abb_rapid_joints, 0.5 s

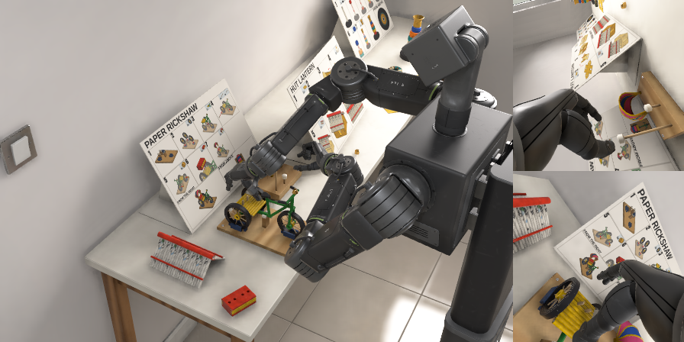R joints 92 0 -117 82 54 -72 88, 556 44 915, 3 -25 -97, 100 8 1, 81, tips 13 -8 104, 20 86 105, 5 87 105, -8 34 55, -18 33 50. L joints 33 1 -75 96 -34 -64 4, 497 -142 936, 86 25 -45, -37 91 -20, 21, tips 13 -16 105, 13 -63 106, 5 -36 62, -8 -34 55, -18 -33 50. Torso joints 760. Base. Camera -263 1076 1984, 48 -64 -60, -80 -60 0
T_ROB_R: MoveAbsJ [92.1,0.1,-117.4,81.9,53.8,-71.8,87.7], vmax, fine, tool0;
T_ROB_R: g_MoveTo 80.6;
T_ROB_R: Set_thumb [13.0,-7.7,104.1];
T_ROB_R: Set_index [20.0,86.1,105.4];
T_ROB_R: Set_middle [5.3,86.6,105.5];
T_ROB_R: Set_ring [-8.0,33.6,55.5];
T_ROB_R: Set_little [-18.1,32.8,49.7];
T_ROB_L: MoveAbsJ [33.5,1.3,-74.6,96.4,-34.4,-63.9,4.5], vmax, fine, tool0;
T_ROB_L: g_MoveTo 21.3;
T_ROB_L: Set_thumb [12.7,-15.7,104.8];
T_ROB_L: Set_index [12.7,-62.9,105.6];
T_ROB_L: Set_middle [5.2,-36.2,62.2];
T_ROB_L: Set_ring [-8.0,-33.9,55.5];
T_ROB_L: Set_little [-18.2,-32.6,49.8];
Set_torso [759.9];
Set_base [0.0,0.0,0.0];

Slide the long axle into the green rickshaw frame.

T_ROB_R: MoveAbsJ [92.1,0.1,-117.4,82.0,53.8,-71.8,87.7], vmax, fine, tool0;
T_ROB_R: g_MoveTo 80.1;
T_ROB_R: Set_thumb [13.0,-7.4,104.6];
T_ROB_R: Set_index [19.9,85.7,105.5];
T_ROB_R: Set_middle [5.2,86.8,105.4];
T_ROB_R: Set_ring [-8.1,33.6,55.6];
T_ROB_R: Set_little [-18.0,32.9,49.7];
T_ROB_L: MoveAbsJ [40.9,2.3,-78.9,88.9,-33.6,-58.9,-4.3], vmax, fine, tool0;
T_ROB_L: g_MoveTo 21.0;
T_ROB_L: Set_thumb [12.8,-15.6,104.8];
T_ROB_L: Set_index [12.6,-62.3,105.5];
T_ROB_L: Set_middle [5.1,-36.2,62.3];
T_ROB_L: Set_ring [-8.1,-34.1,55.0];
T_ROB_L: Set_little [-18.0,-32.4,49.4];
Set_base [0.0,0.1,0.0];
